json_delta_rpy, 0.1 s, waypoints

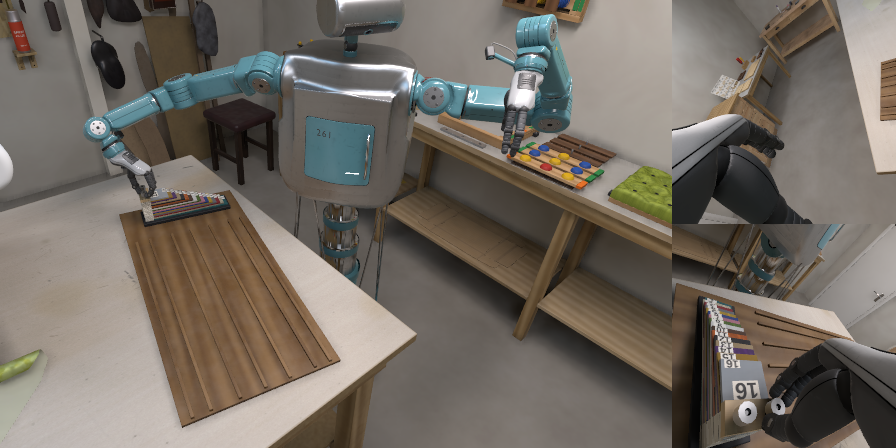R 240 -586 127, 0 0 -100, 6 100 0, 17, tips 15 31 124, 24 63 126, 6 64 125. L 315 411 510, 0 0 -100, -100 0 0, 96, tips 15 12 123, 21 -106 124, 4 -106 125. Base. Camera 1312 241 937, -79 -15 -59, -23 97 5

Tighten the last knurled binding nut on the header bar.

{"right": {"position": {"x": 0.2, "y": -0.4, "z": -0.3}, "rotation": {"roll": 0.0, "pitch": 0.0, "yaw": -2.4}, "grip": 0.08, "thumb": {"thumb_x": 0.0, "thumb_y": 4.0, "thumb_z": 0.0}, "index": {"index_x": 0.0, "index_y": -7.5, "index_z": 0.1}, "middle": {"middle_x": 0.0, "middle_y": -4.9, "middle_z": 0.0}}, "left": {"position": {"x": -0.3, "y": 0.1, "z": -0.2}, "rotation": {"roll": 0.2, "pitch": -0.1, "yaw": 0.0}}, "base": {"forward": 0.2, "left": 0.3, "turn_left": 0.0}}
